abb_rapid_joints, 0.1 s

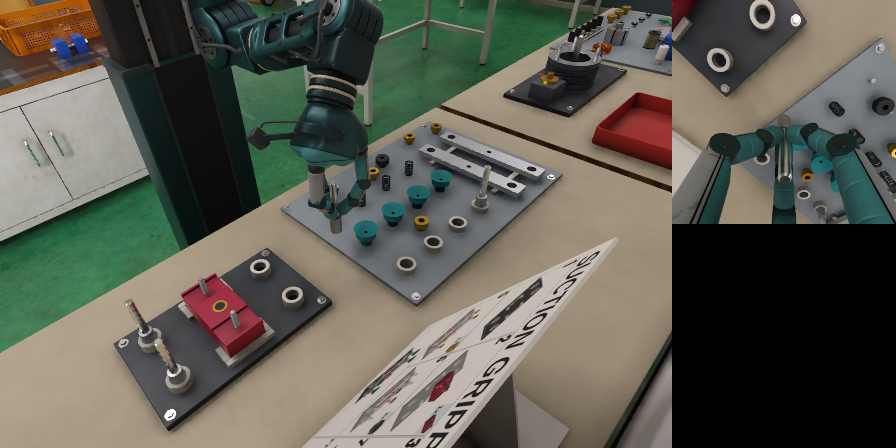R joints -6 7 103 -38 -96 -114, 437 -28 959, 0 0 -100, -37 93 0, 4, tips 0 -10 152, 9 5 152, -9 5 152. Torso joints 835. Base. Camera 817 -337 1350, -59 48 -66, 67 74 -6
MoveAbsJ [-6.4,6.7,103.0,-38.4,-95.8,-113.9], vmax, fine, tool0;
g_MoveTo 4.1;
Set_thumb [0.0,-10.0,152.1];
Set_index [9.5,5.5,152.1];
Set_middle [-8.7,5.0,152.3];
Set_torso [835.3];
Set_base [0.0,0.0,0.0];

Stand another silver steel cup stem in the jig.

MoveAbsJ [1.9,2.6,107.8,-36.3,-91.7,-120.3], vmax, fine, tool0;
g_MoveTo 0.0;
Set_thumb [0.0,2.4,145.4];
Set_index [-6.6,-4.0,141.4];
Set_middle [8.1,-4.6,141.2];
